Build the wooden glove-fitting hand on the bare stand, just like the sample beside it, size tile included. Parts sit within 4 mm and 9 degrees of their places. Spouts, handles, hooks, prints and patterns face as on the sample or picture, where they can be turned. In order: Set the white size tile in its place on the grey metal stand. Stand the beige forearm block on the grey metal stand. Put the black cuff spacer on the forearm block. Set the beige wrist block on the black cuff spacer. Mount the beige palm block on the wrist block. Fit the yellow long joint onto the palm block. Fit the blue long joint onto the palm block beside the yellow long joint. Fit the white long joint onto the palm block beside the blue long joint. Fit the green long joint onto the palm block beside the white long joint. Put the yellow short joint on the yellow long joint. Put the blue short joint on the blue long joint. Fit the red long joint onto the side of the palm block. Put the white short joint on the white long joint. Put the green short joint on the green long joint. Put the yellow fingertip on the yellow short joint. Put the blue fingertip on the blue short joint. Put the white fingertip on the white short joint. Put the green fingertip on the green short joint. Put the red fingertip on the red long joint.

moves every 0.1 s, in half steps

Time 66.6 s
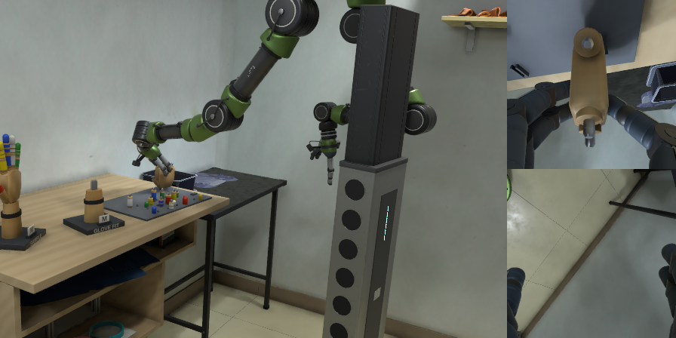C513 R576608735496587549466452581126t500425646i512574647m488574647e642547671 L421617730541576550432489573022t500518645i512478646m488481647e481551647

L485408448
L475408420m500515495
L466416393
L460426380
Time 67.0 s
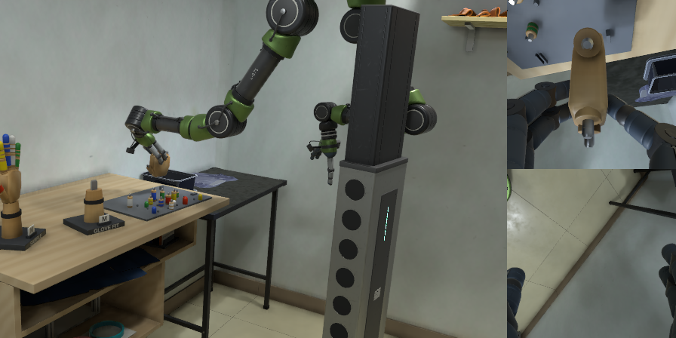C513 R576608735496587549466452581126t500425646i512574647m488574647e642547671 L417603719541576550432489572022t500518645i512478646m488481647e483555641

L458436370499498498500
L456442369
L457446366
L456450365
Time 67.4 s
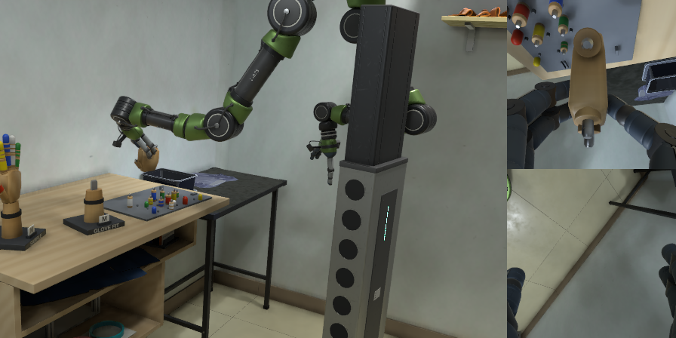C513 R576608735496587549466452581126t500425646i512574647m488574647e642547671 L410595699541576550431490572022t500518645i512478646m488481647e482556633

L456452365
L455454363
L453456363499498498500
L455458363
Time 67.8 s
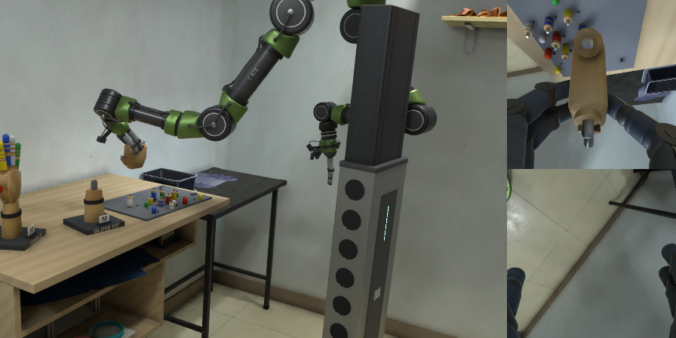C513 R576608735496587549466452581126t500425646i512574647m488574647e642547671 L403589680541576550431490571022t500518645i512478646m488481647e478554626

L455462363
L455462363
L455464363
L455466363498500501500
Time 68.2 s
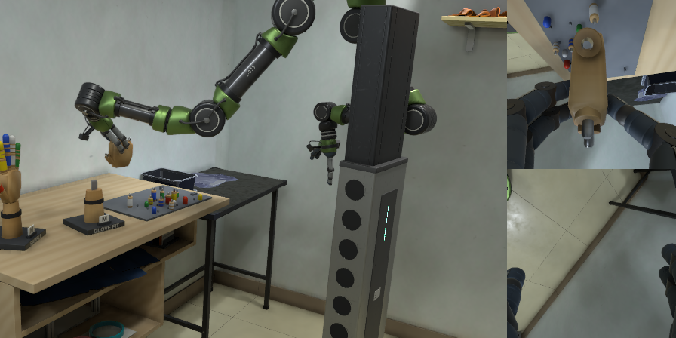C513 R576608735496587549466452581126t500425646i512574647m488574647e642547671 L395583657541576551430491571022t500518645i512478646m488481647e472551618

L454470361498498501500
L456476360
L458488366
L461500377
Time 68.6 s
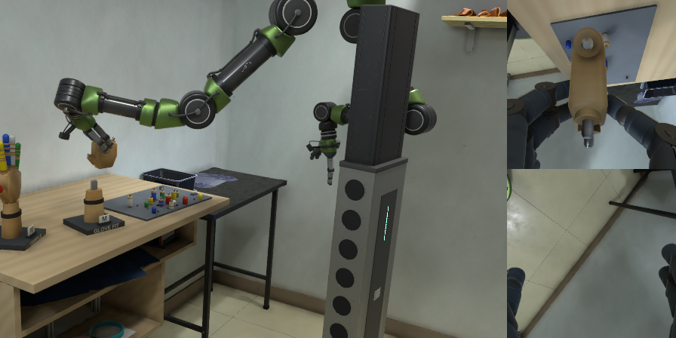C513 R576608735496587549466452581126t500425646i512574647m488574647e642547671 L388580636540576551429491570022t500518645i512478646m488481647e464544610

L471516406
L482526438t500486495i500514495m500515494
L494524470
L500514489
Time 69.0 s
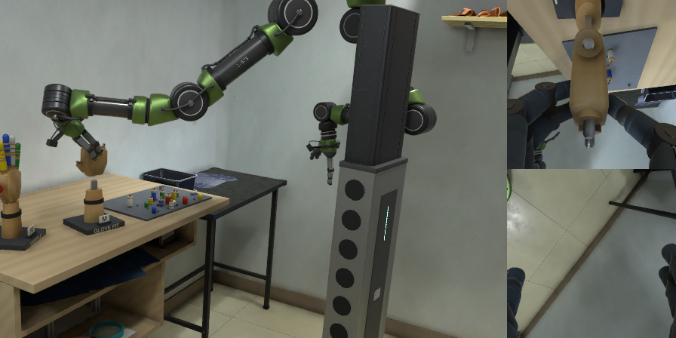C513 R576608735496587549466452581126t500425646i512574647m488574647e642547670 L384583626541576551430491570022t500518645i512478646m488481647e459538604

hold
hold
hold
hold
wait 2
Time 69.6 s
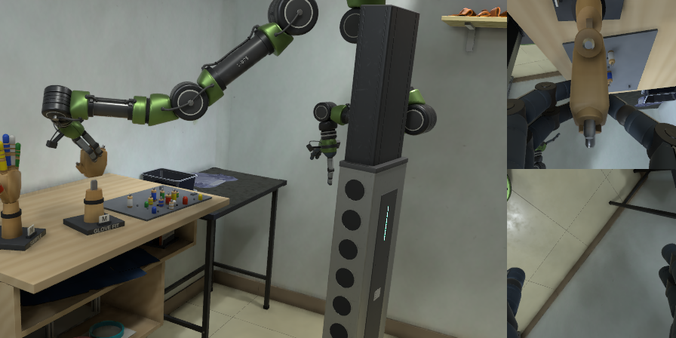C513 R576608735496587549466452581126t500425646i512574647m488574647e642547671 L384584626540576550430491570022t500518645i512479646m488481646e458537603

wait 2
L503502503498500496500
L503510503498500494500
L503514503
L503516501
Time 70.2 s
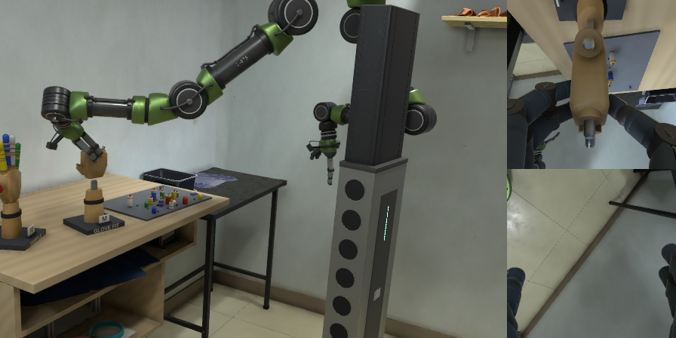C513 R576608735496587549466452581126t500425646i512574647m488574647e642547670 L384585626542576550429493570022t500518645i512479646m488481646e458536604

L503514501
L503514501
L504512500
L504514500
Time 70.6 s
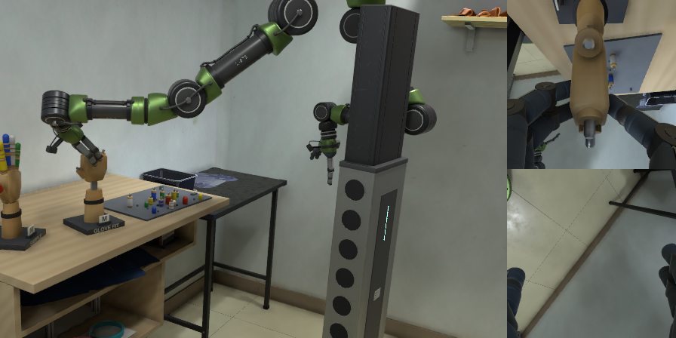C513 R576608735496587549466452581126t500425646i512574647m488574647e642547670 L384588626542576550429493570022t500518645i512479646m488481646e457536604

L504520500498500501500
L502526499
L503526501
L503522501
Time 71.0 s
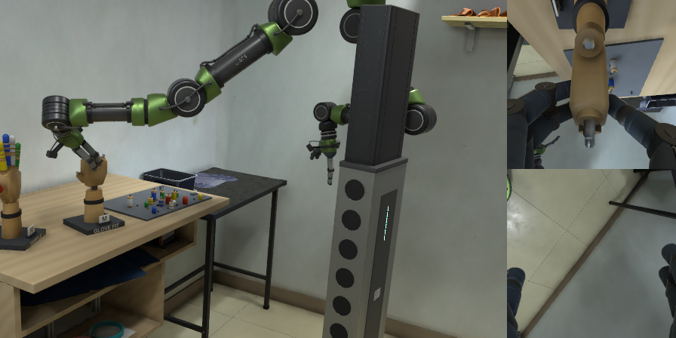C513 R576608735496587549466452581126t500425646i512574647m488574647e642547670 L384592626542576549429494571022t500518645i512479646m488481646e456535604

L504516500
L504512498
L504508498
hold
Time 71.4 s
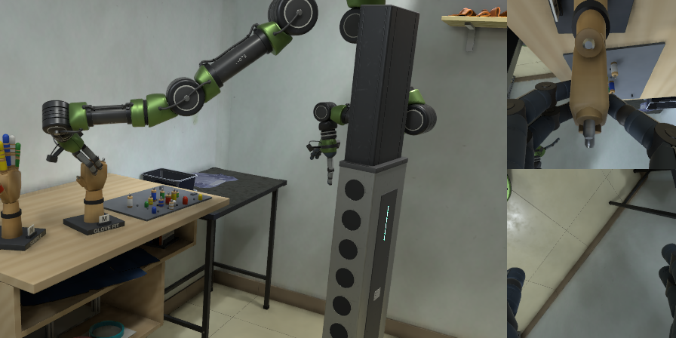C513 R576608735496587549466452581126t500425646i512574647m488574647e642547670 L384595626542576549429494571022t500518645i512479646m488481646e456534603

L503500501
hold
hold
Lt500489497i500510497m500512496
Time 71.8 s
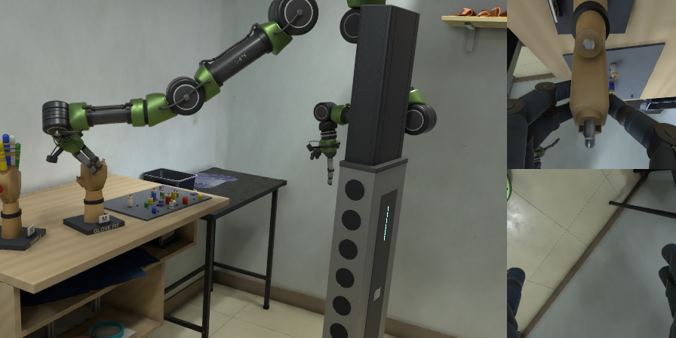C513 R576608735496587549466452581126t500425646i512574647m488574647e642547671 L384595626542576549429494571022t500518645i512479646m488481646e455534603

Lt500496499i500504499m500504499
Lt500501500i500499500m500499500
Lt500502500i500498500m500498500
Lt500503500i500497500m500497500
Lt500504500i500496500m500496500
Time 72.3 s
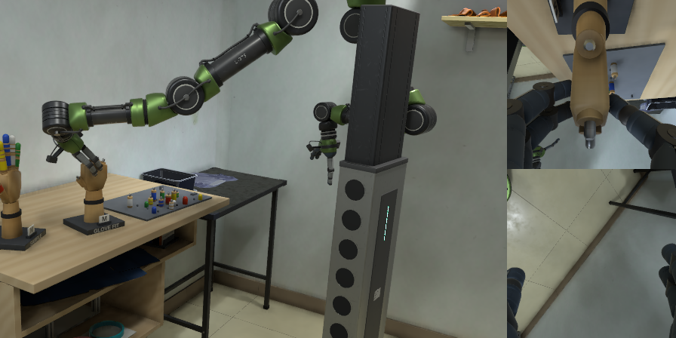C513 R576608735496587549466452581126t500425646i512574647m488574647e642547671 L384595626542576549429494571027t500521645i512476646m488479647e455534603

Lt500509500i500492500m500492500
Li500495500
Li500498500
hold
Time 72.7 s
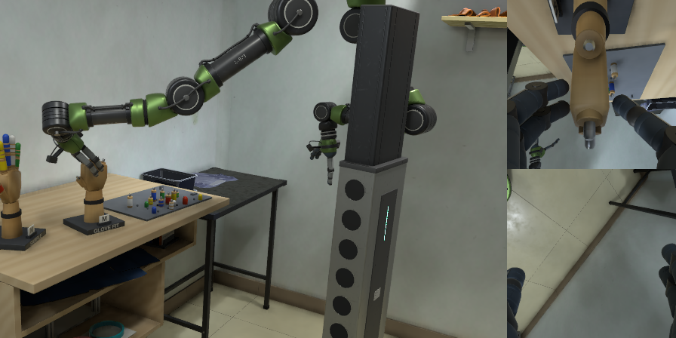C513 R576608735496587549466452581126t500425646i512574647m488574647e642547670 L384595626542576549429494571042t500530645i512470646m488471647e456534603

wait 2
L502494499
L502482499
L504464500
L516442506
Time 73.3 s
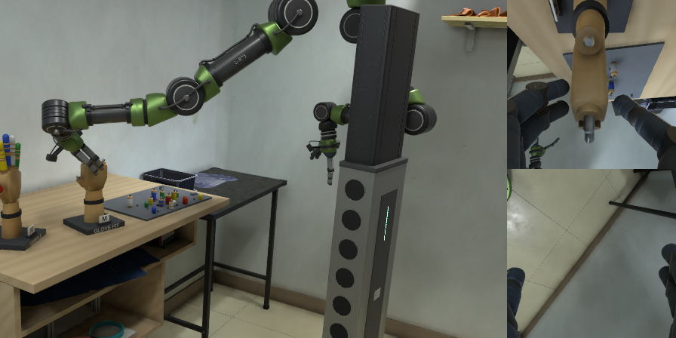C513 R576608735496587549466452581126t500425646i512574647m488574647e642547671 L384593626542576549429494571043t500530645i512471646m488471647e456535604

L533426512497502503500
L565428525492502508500
L595440536488504512500
L623464546483504516500
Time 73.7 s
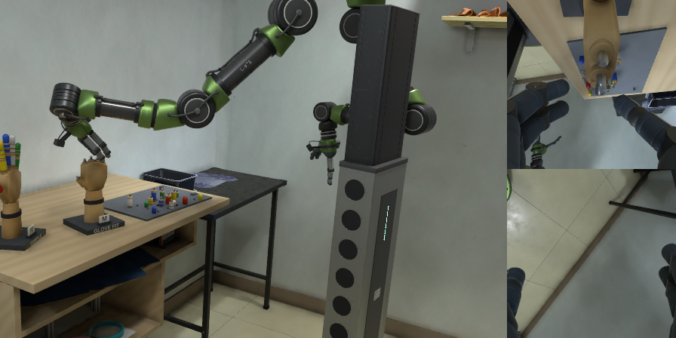C513 R576608735496587549466452581126t500425646i512574647m488574647e642547670 L390583629540579546430494571043t500530645i512471646m488471647e465545607

L637484553481504517500
L641502562480504519500
L637516572480504519500
L623526585478506520500
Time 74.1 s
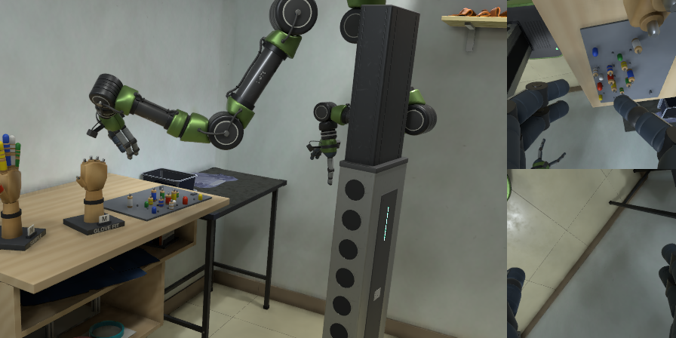C513 R576608735496587549466452581126t500425646i512574647m488574647e642547671 L410583637532587536432494573043t500530645i512471646m488471647e487559613

L608534597478506520500
L592542611478506520500
L577548620480504519500
L563552628480504519500
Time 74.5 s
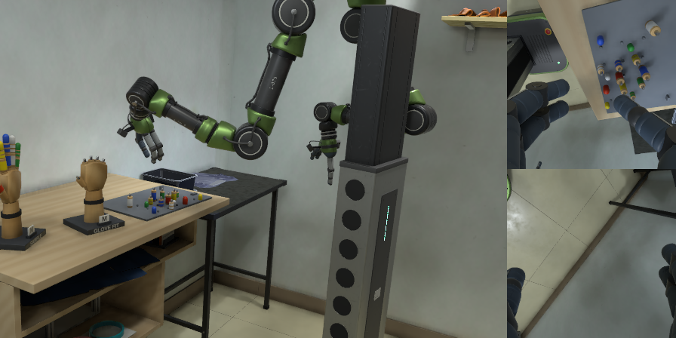C513 R576608735496587549466452581126t500425646i512574647m488574647e642547671 L424588650524593526435496575043t500530645i512471646m488471647e505566620

L551556631479504522500
L541558633479504522500
L533562634479504522500
L530568633479506522500
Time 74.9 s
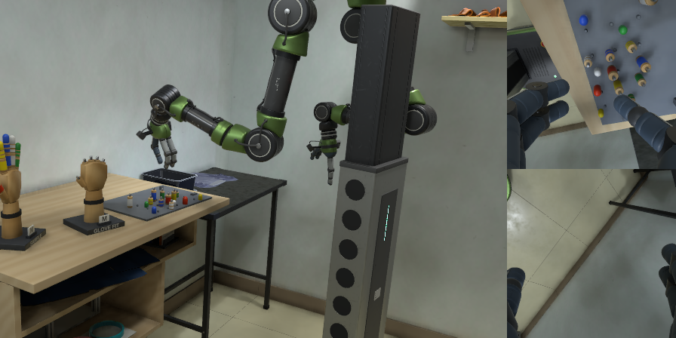C513 R576608735496587549466452581126t500425646i512574647m488574647e642547671 L432598672513598513437498577043t500530645i512471646m488471647e514567623

L527574630481506521500
L524582618483504520500
L519588603485504517500
L516582574490502513500
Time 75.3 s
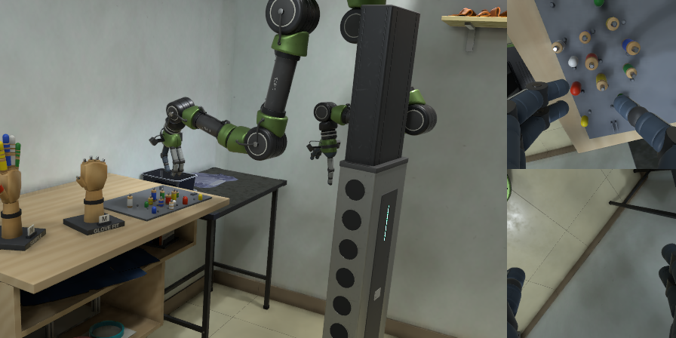C513 R576608735496587549466452581126t500425646i512574647m488574647e642547671 L435610691503600502439500579043t500530645i512471646m488471647e514567627

L511572545
L507550521
hold
hold
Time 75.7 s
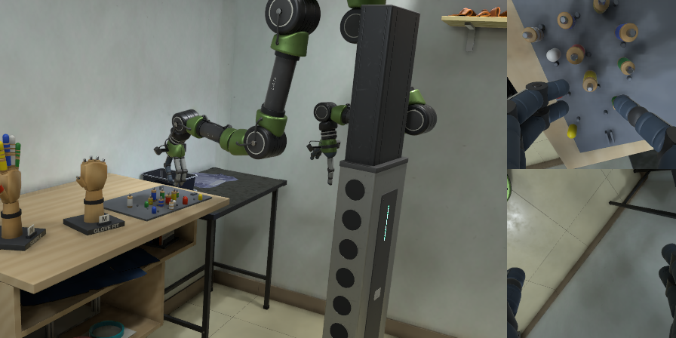C513 R576608735496587549466452581126t500425646i512574647m488574647e642547671 L436619697500600500439500579043t500530645i512471646m488471647e514567628

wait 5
L499500498
hold
hold
hold
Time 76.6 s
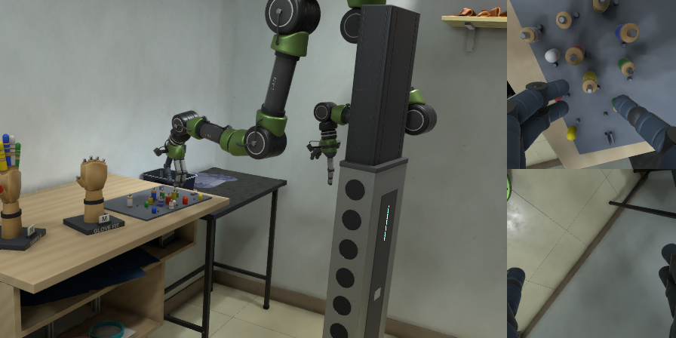C513 R576608735496587549466452581126t500425646i512574647m488574647e642547671 L436620697500600500439500579043t500530645i512471646m488471647e514567628

L502510499t500497500i500503500m500504500
L502522499t500495500i500504500m500505500
L502536499t500495500i500504500m500505500
L502544499t500495500i500504500m500505500
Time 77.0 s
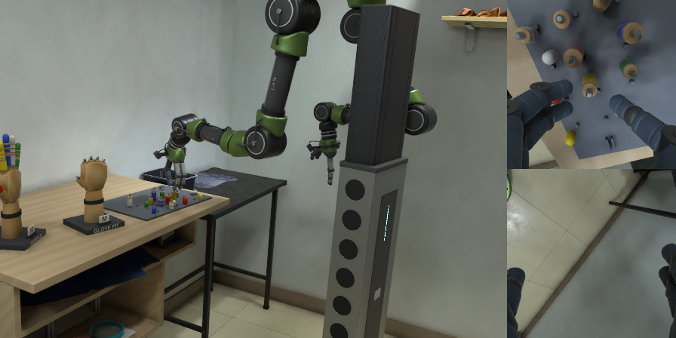C513 R576608735496587549466452581126t500425646i512574647m488574647e642547671 L436624697500600500439500579034t500526645i512475646m488476647e514567628

L499544498t500495500i500504500m500505500
L501538497t500495500i500504500m500505500
L500528500t500495500i500504500m500505500
L502520499t500495500i500504500m500505500
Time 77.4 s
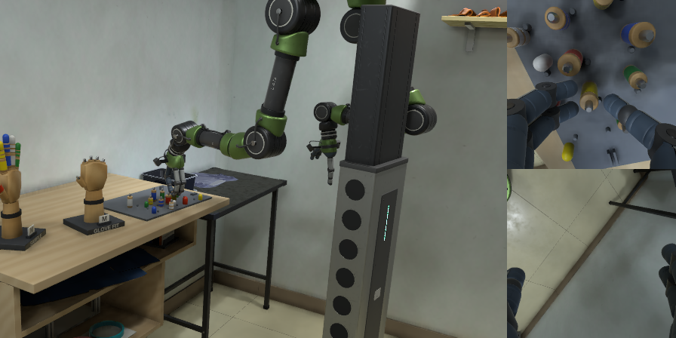C513 R576608735496587549466452581126t500425646i512574647m488574647e642547671 L436629697500600500439500579024t500520645i512479646m488481647e514567629

Lt500495500i500504500m500505500
Lt500495500i500504500m500505500
Lt500495500i500504500m500505500
Lt500495500i500504500m500506500
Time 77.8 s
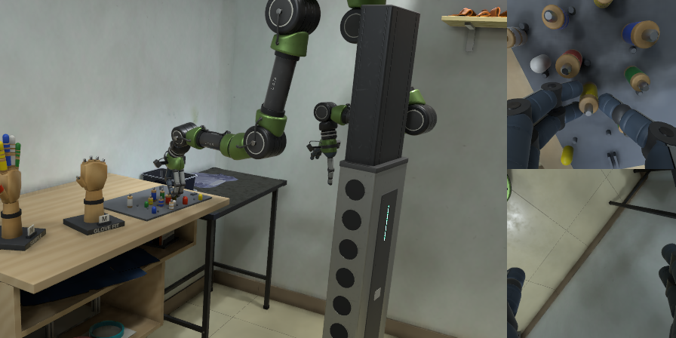C513 R576608735496587549466452581126t500425646i512574647m488574647e642547671 L436630697500600500439500579013t500515646i512483646m488486647e514567629

Lt500501500i500504501m500501500
L502496499i500504500
L502484499t500501500i500505500
L499468498i500506500
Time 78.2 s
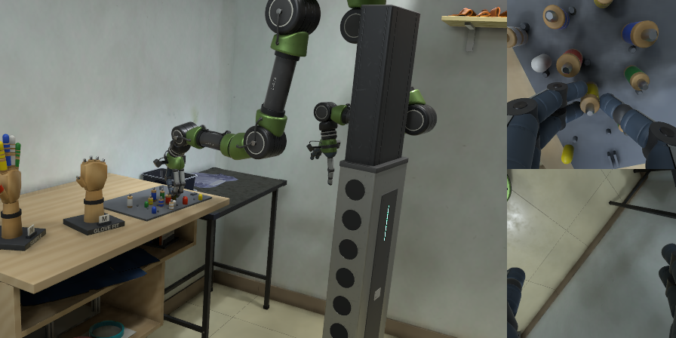C513 R576608735496587549466452581126t500425646i512574647m488574647e642547671 L436629697500600500439500579012t500516646i512488647m488487647e514567629

L498440494t500498499i500501500m500502499
L493414488499498498500t500494497i500502498m500505498
L483392475501492497500t500492497i500503498m500506498
L472380460502488495500t500492497i500505497m500507497
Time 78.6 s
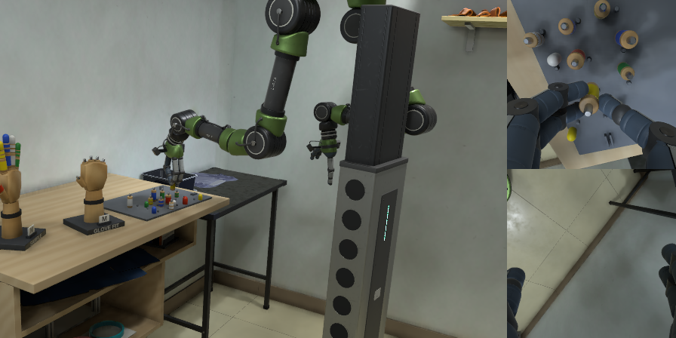C513 R576608735496587549466452581126t500425646i512574647m488574647e642547671 L435617695501600501438500578009t500514645i512489646m488487647e514567628

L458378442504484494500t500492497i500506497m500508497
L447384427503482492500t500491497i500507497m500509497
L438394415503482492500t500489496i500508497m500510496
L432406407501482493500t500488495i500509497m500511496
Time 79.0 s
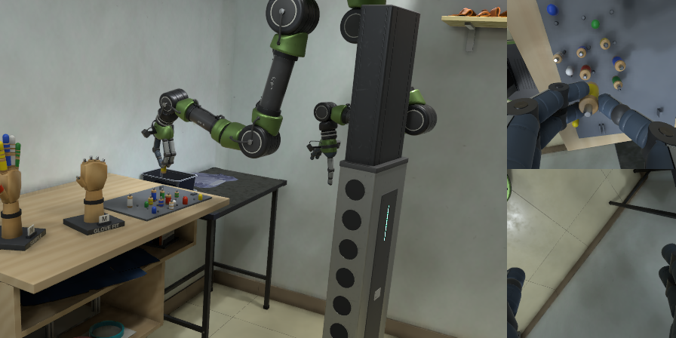C513 R576608735496587549466452581126t500425646i512574647m488574647e642547671 L427600684504600503431501572007t500513645i512489646m488488647e510566628

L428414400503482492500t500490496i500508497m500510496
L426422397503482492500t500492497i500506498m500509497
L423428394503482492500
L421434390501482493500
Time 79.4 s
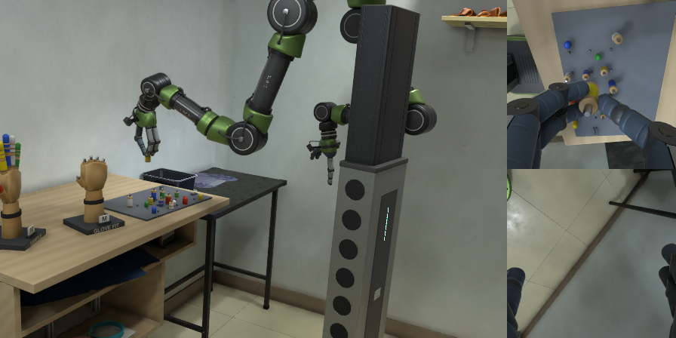C513 R576608735496587549466452581126t500425646i512574647m488574647e642547671 L415588669508600506424502565008t500513645i512489646m488488647e501564628

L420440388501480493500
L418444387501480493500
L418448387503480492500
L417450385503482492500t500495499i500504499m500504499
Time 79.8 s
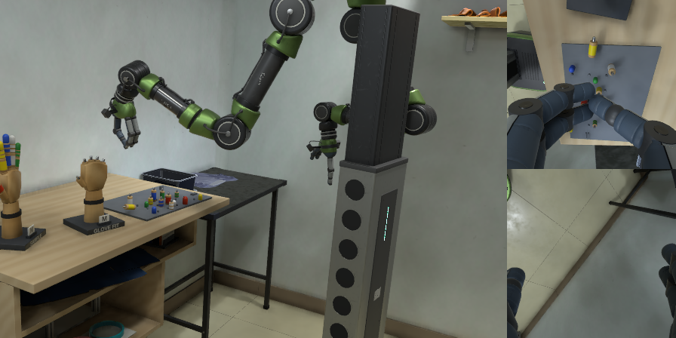C513 R576608735496587549466452581126t500425646i512574647m488574647e642547671 L402579652511599508418505557000t500506642i512495644m488496644e489560625

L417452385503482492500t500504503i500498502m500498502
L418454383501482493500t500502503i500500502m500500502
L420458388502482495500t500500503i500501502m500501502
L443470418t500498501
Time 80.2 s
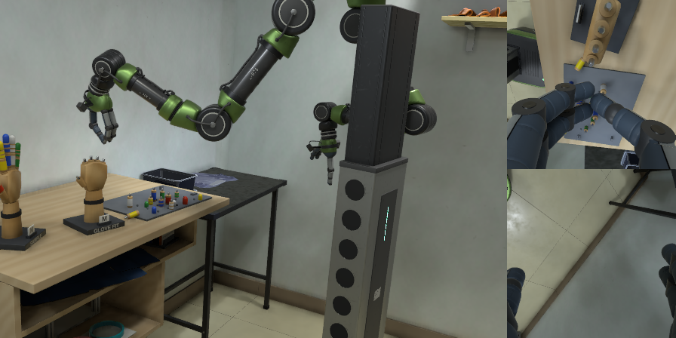C513 R576608735496587549466452581126t500425646i512574647m488574647e642547671 L389573635515598511413508549000t500507646i512495646m488495647e476554620

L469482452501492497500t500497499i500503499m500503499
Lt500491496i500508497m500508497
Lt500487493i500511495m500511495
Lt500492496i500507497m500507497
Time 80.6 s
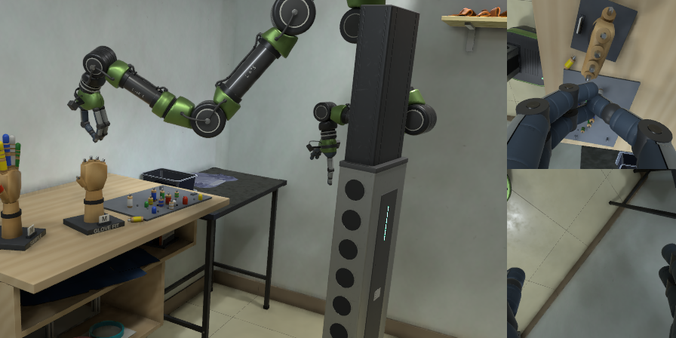C513 R576608735496587549466452581126t500425646i512574647m488574647e642547671 L386572631516598512412508547000t500504644i512498646m488498646e472551617

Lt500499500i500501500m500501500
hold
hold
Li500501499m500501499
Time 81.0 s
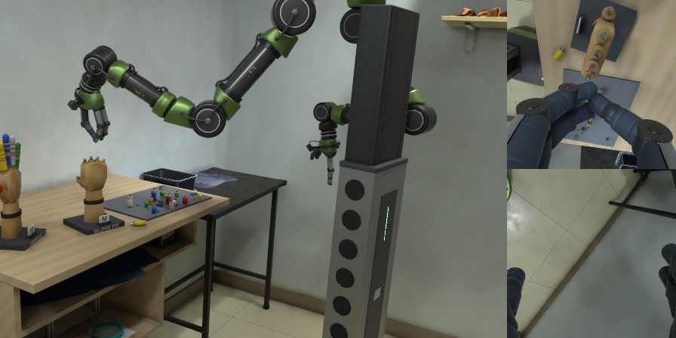C513 R576608735496587549466452581126t500425646i512574647m488574647e642547671 L386572631515598511412508547000t500506645i512497646m488497647e472551617

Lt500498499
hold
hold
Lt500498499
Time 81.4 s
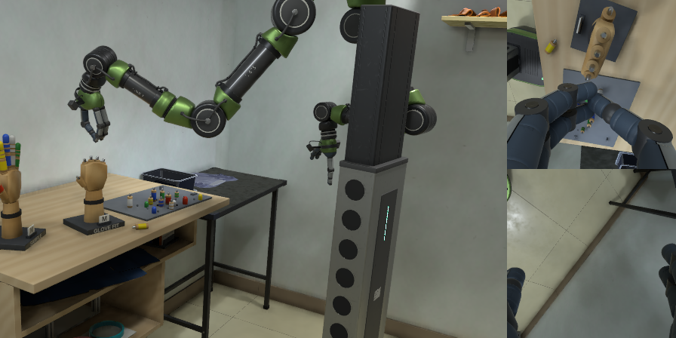C513 R576608735496587549466452581126t500425646i512574647m488574647e642547671 L386572631515598511412508547000t500505645i512496646m488497646e472551617

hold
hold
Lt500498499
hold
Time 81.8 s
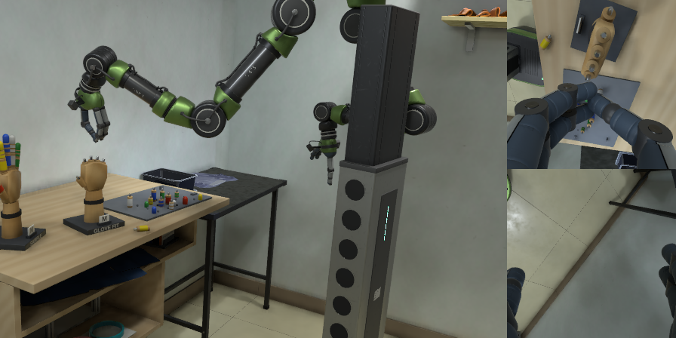C513 R576608735496587549466452581126t500425646i512574647m488574647e642547671 L386572631515598511412508547000t500505645i512496646m488497646e472551617

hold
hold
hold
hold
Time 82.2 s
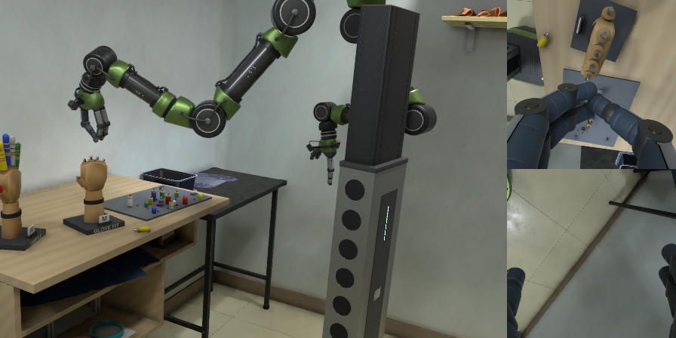C513 R576608735496587549466452581126t500425646i512574647m488574647e642547671 L386572631515598511412508547000t500505645i512496646m488497646e472551617

hold
hold
L510490498t500499500i500501500
L519488494502500499500t500506500i500494500m500494500
L542506487504504494500t500515501i500485501m500485501
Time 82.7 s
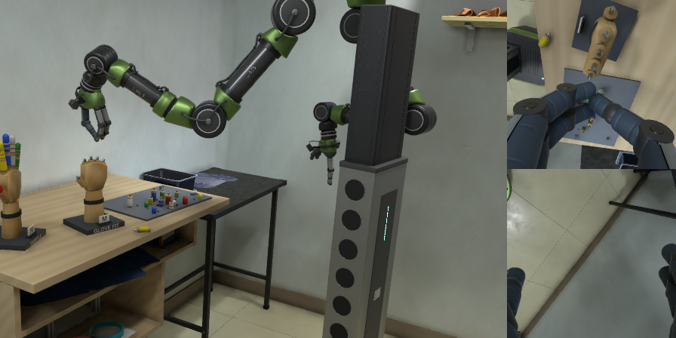C513 R576608735496587549466452581126t500425646i512574647m488574647e642547671 L387571631515598512412508547000t500508645i512494646m488494646e472551617

L565532479506506489500t500518501i500482501m500482501
L585564471510510483500m500486500
L598586465514514477500
L602602464517516473500
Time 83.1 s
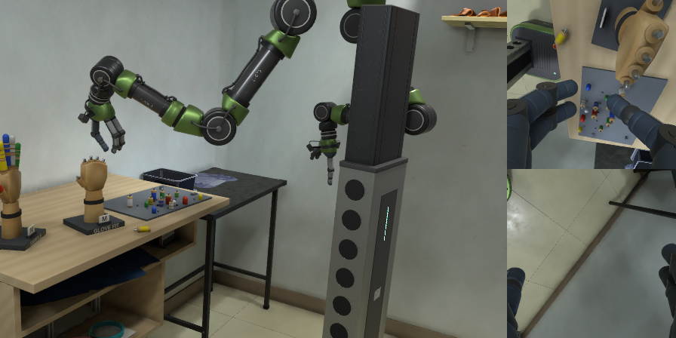C513 R576608735496587549466452581126t500425646i512574647m488574647e642547671 L400580626525596516416513552029t500524646i512478647m488478646e479556615

L603610465518518471500
L597618468520518470500
L592624470520518470500
L580630473520518470500
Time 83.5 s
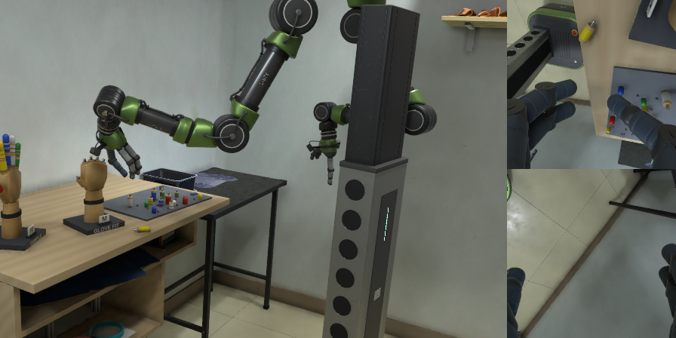C513 R576608735496587549466452581126t500425646i512574647m488574647e642547671 L414598621541588522424520562030t500524646i512478647m488477646e488560612

L570636475518518471500
L555640481517516473500
L540638487516514476500
L526620494510510483500
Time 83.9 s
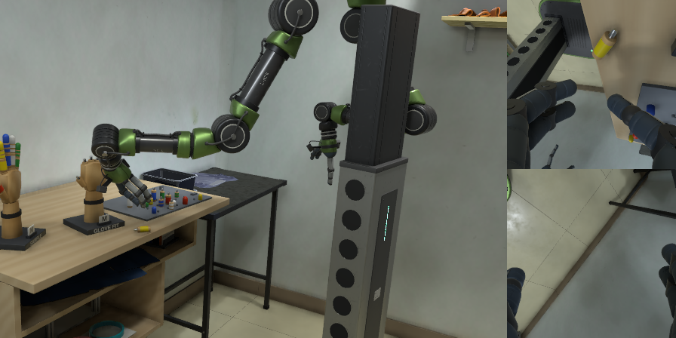C513 R576608735496587549466452581126t500425646i512574647m488574647e642547671 L423619619556579526433525570030t500524646i512478647m488477646e488560610

L514592496507506491500
L510558498
hold
L504510500
